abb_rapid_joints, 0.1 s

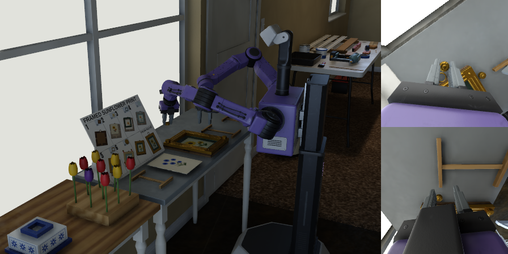R joints 134 28 52 106 101 82 -57, 463 -102 65, 0 0 -100, -100 -3 0, 45. L joints 116 17 64 72 101 72 -27, 626 25 88, 22 -28 -94, -79 -61 -1, 24. Torso joints 570. Base. Camera -247 2170 881, 31 -89 -34, -94 -33 0
T_ROB_R: MoveAbsJ [133.6,27.8,51.8,106.0,101.5,81.9,-56.8], vmax, fine, tool0;
T_ROB_R: g_MoveTo 44.7;
T_ROB_L: MoveAbsJ [115.5,17.4,63.7,71.7,100.9,71.9,-26.6], vmax, fine, tool0;
T_ROB_L: g_MoveTo 23.9;
Set_torso [570.0];
Set_base [0.0,0.0,0.0];

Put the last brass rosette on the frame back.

T_ROB_R: MoveAbsJ [133.7,27.7,51.8,106.0,101.5,81.9,-56.8], vmax, fine, tool0;
T_ROB_L: MoveAbsJ [119.8,28.9,63.5,88.6,100.2,71.6,-30.5], vmax, fine, tool0;
T_ROB_L: g_MoveTo 12.4;
